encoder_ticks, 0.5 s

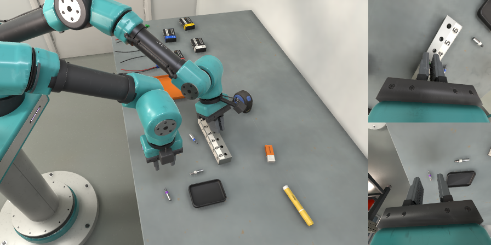R joints -16 45 86 -23 56 93, 699 -123 109, 2 1 -100, 89 46 2, 33. L joints -15 61 60 -11 44 -25, 843 50 65, 29 -28 -91, -69 -72 0, 8. Camera 779 -514 759, -5 63 -77, 99 12 4
1861,2560,3027,1783,2683,3109,33,1879,2744,2726,1928,2548,1759,8

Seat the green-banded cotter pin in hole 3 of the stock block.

1861,2560,3027,1783,2683,3109,33,1883,2754,2730,1924,2536,1761,0
